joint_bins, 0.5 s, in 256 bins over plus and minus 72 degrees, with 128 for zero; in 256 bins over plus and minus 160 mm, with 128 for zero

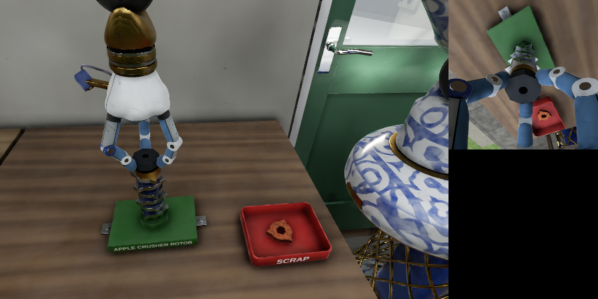R joints -3 42 -3 74 2 64 147, 620 14 178, 0 1 -100, -84 -54 -1, 35, tips 0 -25 146, 24 11 146, -19 15 146. Torso joints 569. Base. Camera 562 389 478, -15 -78 -61, -99 14 6

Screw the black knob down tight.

125 128 124 127 131 129 143 36 128 129 128 127 129 128 127 126 128 128 128 128 128
